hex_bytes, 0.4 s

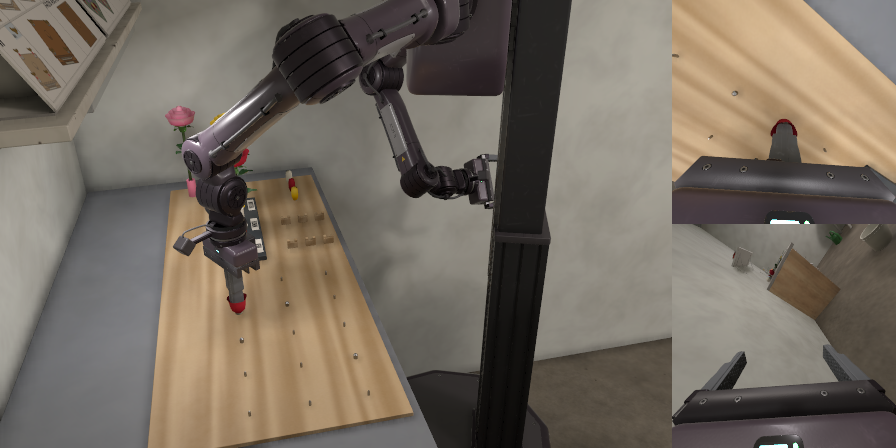R 430 668 1491, 91 18 37, 9 79 -60, 110. L -205 627 931, 0 100 0, -66 0 75, 0. Base. Camera 1552, -2 46 89, 100 4 0

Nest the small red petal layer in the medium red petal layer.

8008008008008008000008048007D5800800800EB0800800800
